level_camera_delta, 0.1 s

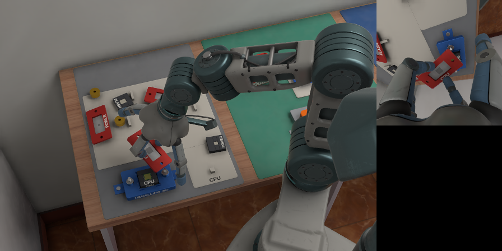R -98 994 655, -31 95 7, -69 -18 -70, 33, tips 0 -26 157, 104 0 152, 0 26 158, -105 0 152. Camera 1941, -1 81 58, 100 1 0

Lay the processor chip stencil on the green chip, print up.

R495502487507465490485t500504498i500500500m500493497r500500500
